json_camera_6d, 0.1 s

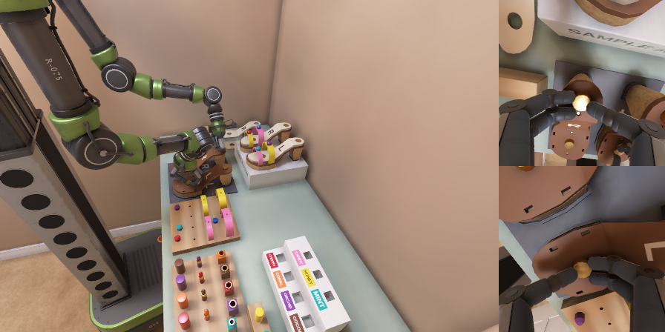R -254 72 980, -6 76 65, 100 7 0, 13, tips 0 -14 126, 12 16 130, -12 16 131. L -138 -75 1078, -4 76 65, 38 61 -70, 12, tips 0 14 127, 12 -17 130, -12 -14 129. Base. Camera 1539, 5 -76 -64
{"right": {"position": [-0.254, 0.072, 0.980], "rotation": [0.048, -0.644, 0.764, 0.997, 0.074, 0.000], "gripper": 0.013, "thumb": [0.000, -0.014, 0.126], "index": [0.012, 0.016, 0.130], "middle": [-0.012, 0.016, 0.131]}, "left": {"position": [-0.138, -0.075, 1.078], "rotation": [0.925, -0.219, 0.312, 0.379, 0.611, -0.695], "gripper": 0.012, "thumb": [0.000, 0.014, 0.127], "index": [0.012, -0.017, 0.130], "middle": [-0.012, -0.014, 0.129]}, "base": [0.000, 0.000, 0.000]}

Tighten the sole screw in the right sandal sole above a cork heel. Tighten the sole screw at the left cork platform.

{"right": {"position": [-0.254, 0.072, 0.980], "rotation": [0.048, -0.643, 0.764, 0.997, 0.075, 0.000], "gripper": 0.001, "thumb": [0.000, 0.005, 0.115], "index": [0.012, -0.005, 0.115], "middle": [-0.012, -0.005, 0.116]}, "left": {"position": [-0.137, -0.075, 1.078], "rotation": [0.821, -0.348, 0.454, 0.570, 0.552, -0.609], "gripper": 0.000, "thumb": [0.000, -0.006, 0.114], "index": [0.012, 0.007, 0.114], "middle": [-0.012, 0.006, 0.117]}, "base": [0.000, 0.000, 0.000]}
